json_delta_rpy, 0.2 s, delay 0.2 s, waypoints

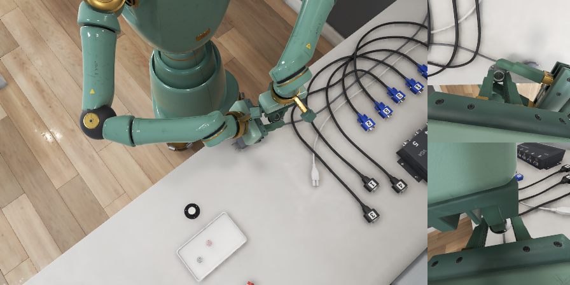R 551 -53 949, 23 86 -46, 97 -26 0, 43. L 552 -49 958, 0 -1 -100, -25 -97 1, 19. Camera 780 -424 1844, -29 20 -94, 63 78 -3

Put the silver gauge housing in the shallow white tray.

{"right": {"position": {"x": 0.0, "y": -0.2, "z": 0.1}, "rotation": {"roll": 0.0, "pitch": 0.4, "yaw": -0.6}, "grip": 0.33}, "left": {"position": {"x": 0.6, "y": -0.4, "z": -1.6}, "rotation": {"roll": 0.0, "pitch": -0.1, "yaw": 0.0}, "grip": 0.15}}
